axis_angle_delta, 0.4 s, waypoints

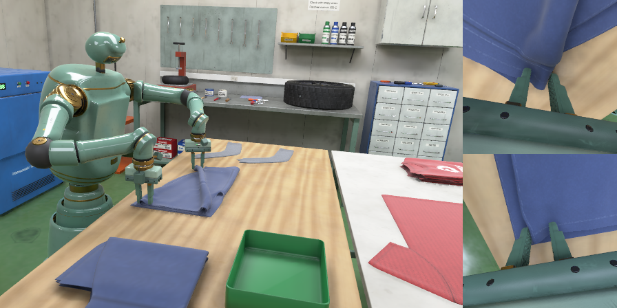R 466 -354 21, 0 6 -100, 100 1 0, 28. L 528 65 17, 1 0 -100, -93 -37 -1, 28. Base. Camera 950 -1411 525, -17 94 -28, 98 20 5

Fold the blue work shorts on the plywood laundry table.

right position: -0.3 0.0 0.0; rotation: -0.08 -0.64 -0.76 0.1; gripper: 2.0
left position: -0.1 0.0 -0.3; rotation: 0.45 0.89 0.03 0.4; gripper: 2.2
base: 0.0 0.0 0.0
